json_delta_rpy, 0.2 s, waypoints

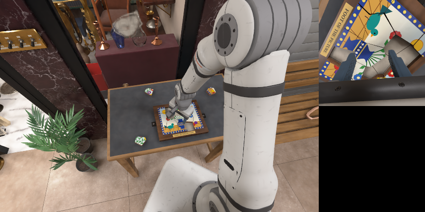R 368 256 60, 1 1 -100, 22 98 1, 60. Base. Head 26 57. Camera -13 181 739, 49 24 -84, 44 -90 0

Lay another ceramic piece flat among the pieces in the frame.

{"arm": {"position": {"x": -73.6, "y": 51.4, "z": 4.5}, "rotation": {"roll": 0.1, "pitch": -0.1, "yaw": 0.0}}, "base": {"forward": 1.2, "left": 0.0, "turn_left": 0.0}, "head": {"pan": -0.2, "tilt": 0.0}}
